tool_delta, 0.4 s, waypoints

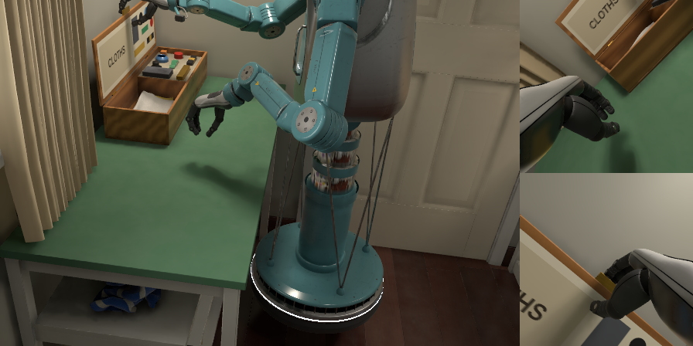R -367 488 1693, -69 72 8, -71 -70 8, 36, tips 15 21 124, 21 72 125, 4 72 126. L -102 680 1331, -17 99 3, 96 17 -22, 16, tips 15 -31 124, 21 -63 126, 4 -63 125. Base. Camera 1493, 4 52 86, 100 -7 0

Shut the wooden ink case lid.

R500495493502500500500t500500500i500499500m500499500 L500500500500500500501t500500500i500500500m500500500
